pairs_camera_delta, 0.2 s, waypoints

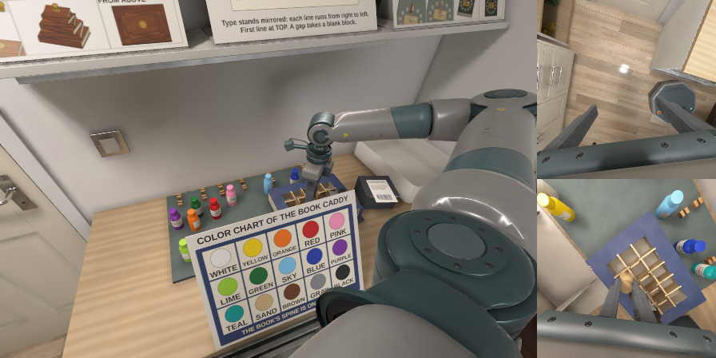R 137 65 786, -1 74 67, 42 -60 68, 23. L -656 402 94, 0 74 67, 71 -47 53, 128. Base. Head -45 42. Camera 695, 0 -74 -67

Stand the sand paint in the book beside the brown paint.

R: position x=+0 y=+5 z=+5 rotation rx=-0.1 ry=+0.1 rz=-0.1 grip=+17 | L: position x=+0 y=+0 z=+0 | base forward=+0 left=+0 turn_left=+0.0 | head pan=+0.1 tilt=+0.0
